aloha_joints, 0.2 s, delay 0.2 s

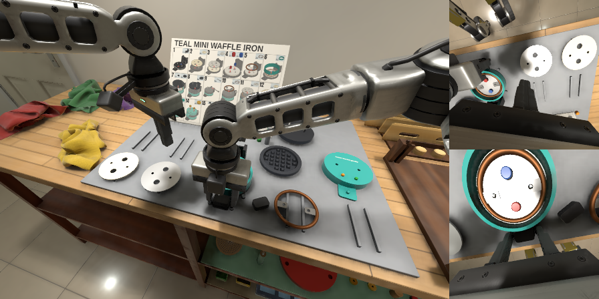R joints 100 12 -107 104 97 -73 -77, 362 13 35, -2 1 -100, -25 -97 -1, 50. L joints 118 35 -112 100 112 -81 20, 439 140 151, 0 0 -100, 64 77 0, 0. Torso joints 397. Base. Head 1 42. Camera 124 2 407, 74 1 -67, 2 -100 0
[2.067, 0.606, -1.960, 1.750, 1.957, -1.419, 0.343, 0.00, 1.742, 0.209, -1.870, 1.807, 1.696, -1.267, -1.339, 0.46, 0.397, 0.000, 0.000, 0.000, 0.018, 0.733]

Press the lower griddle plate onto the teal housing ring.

[2.067, 0.605, -1.960, 1.750, 1.957, -1.419, 0.344, 0.00, 1.788, 0.227, -1.834, 1.824, 1.728, -1.312, -1.342, 0.46, 0.397, 0.000, 0.000, 0.000, 0.018, 0.733]
